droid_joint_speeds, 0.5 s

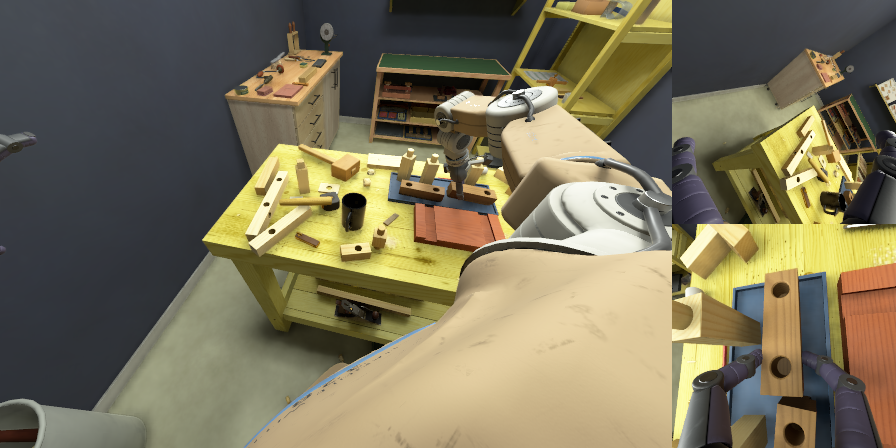R joints 90 66 -119 43 -73 -9 -50, 264 -775 957, -22 -45 -86, -54 79 -28, 39, tips 0 -29 145, 0 26 146. L joints 115 41 -112 98 -27 -8 -101, 603 156 1217, 72 -48 -49, 0 -71 70, 126, tips 0 102 126, 0 -102 129. Torso joints 585. Base. Head -40 48. Camera 78 -53 1453, 51 -43 -74, -64 -77 0

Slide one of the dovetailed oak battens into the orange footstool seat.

[1.05, 0.27, -0.31, 0.86, -0.37, -0.08, 0.14, 0.81, 0.000, 0.000, 0.000, 0.000, 0.000, 0.000, -0.13, -0.13, 0.19, -0.28, 0.05, -0.29, 0.89, 0.00, 0.000, 0.000, 0.000, 0.000, 0.000, 0.000, -0.002, 0.000, 0.000, 0.000, 0.00, 0.00]
